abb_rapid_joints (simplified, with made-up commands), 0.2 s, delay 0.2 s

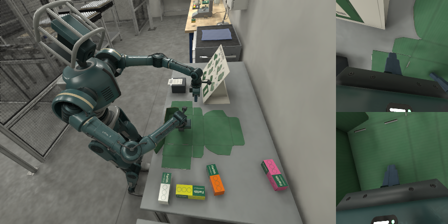R joints 59 23 -73 79 77 -68 -41, 503 -18 898, 2 43 -90, 100 -1 1, 0. L joints 77 25 -82 59 79 -87 33, 587 192 953, -2 1 -100, -1 -100 -1, 0. Torso joints 477. Base. Camera 571 -685 1701, -16 70 -69, 99 11 -11
T_ROB_R: MoveAbsJ [58.7,23.0,-73.0,78.9,77.2,-67.7,-40.9], v10, fine, tool0;
T_ROB_R: g_MoveTo 0.0;
T_ROB_L: MoveAbsJ [76.7,24.6,-82.4,58.7,78.9,-86.5,33.0], v10, fine, tool0;
T_ROB_L: g_MoveTo 0.0;
Set_torso [477.2];
Set_base [0.0,0.0,0.0];

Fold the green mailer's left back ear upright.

T_ROB_R: MoveAbsJ [57.9,22.3,-73.6,77.3,77.0,-67.4,-41.6], v50, fine, tool0;
T_ROB_L: MoveAbsJ [72.4,20.9,-84.2,49.2,76.7,-80.5,27.7], v200, fine, tool0;
Set_base [0.1,0.1,0.0];
